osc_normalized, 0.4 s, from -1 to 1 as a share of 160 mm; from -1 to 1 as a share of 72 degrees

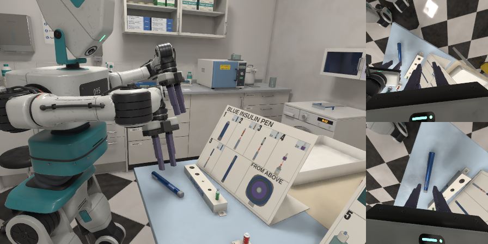R 403 -17 90, 23 -22 -95, 70 71 0, 40. L 421 189 239, 30 -15 -94, 42 91 -1, 36. Base. Camera 521 -762 489, -9 95 -30, 99 10 4

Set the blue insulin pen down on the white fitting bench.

[-0.011, 0.013, 0.067, 0.000, 0.000, 0.000, 0.38, 0.000, 0.000, 0.000, 0.000, 0.000, 0.000, 0.43, 0.000, 0.000, 0.000]
